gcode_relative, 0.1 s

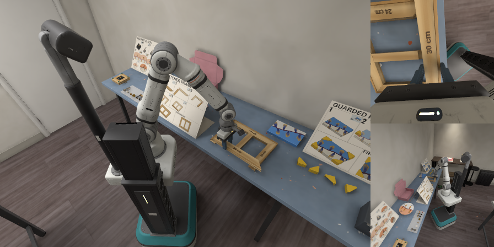R 54 -421 943, -6 -8 -99, -74 67 -1, 40. Base. Camera -620 -291 1758, 72 9 -69, 5 -100 -7

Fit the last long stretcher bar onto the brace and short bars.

G91 G1 X3.0 Y9.1 Z-10.3 A0.1 B0.1 C-0.4 S25.0
